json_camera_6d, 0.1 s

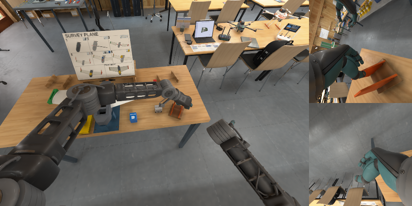R 383 112 593, 77 -37 52, -17 67 72, 33, tips 15 23 124, 21 71 126, 4 71 126, -12 71 121. L 179 13 737, 16 18 97, -92 -33 21, 24, tips 15 -27 124, 23 -67 125, 6 -66 125, -10 -40 66. Base. Head 31 55. Camera 717, 0 -57 -82
{"right": {"position": [0.383, 0.112, 0.593], "rotation": [0.616, 0.644, -0.454, -0.167, 0.670, 0.723], "gripper": 0.033, "thumb": [0.015, 0.023, 0.124], "index": [0.021, 0.071, 0.126], "middle": [0.004, 0.071, 0.126], "ring": [-0.012, 0.071, 0.121]}, "left": {"position": [0.179, 0.013, 0.737], "rotation": [-0.357, 0.927, -0.112, -0.921, -0.329, 0.210], "gripper": 0.024, "thumb": [0.015, -0.027, 0.124], "index": [0.023, -0.067, 0.125], "middle": [0.006, -0.066, 0.125], "ring": [-0.010, -0.040, 0.066]}, "base": [0.000, 0.000, 0.000], "head": [0.549, 0.960]}

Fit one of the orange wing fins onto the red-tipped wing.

{"right": {"position": [0.383, 0.112, 0.593], "rotation": [0.616, 0.644, -0.454, -0.167, 0.670, 0.723], "gripper": 0.034, "thumb": [0.015, 0.023, 0.124], "index": [0.021, 0.071, 0.126], "middle": [0.004, 0.071, 0.126], "ring": [-0.012, 0.071, 0.121]}, "left": {"position": [0.180, 0.012, 0.739], "rotation": [-0.347, 0.931, -0.116, -0.923, -0.318, 0.215], "gripper": 0.024, "thumb": [0.015, -0.027, 0.124], "index": [0.023, -0.066, 0.126], "middle": [0.006, -0.067, 0.126], "ring": [-0.010, -0.040, 0.066]}, "base": [0.000, 0.000, 0.000], "head": [0.548, 0.960]}
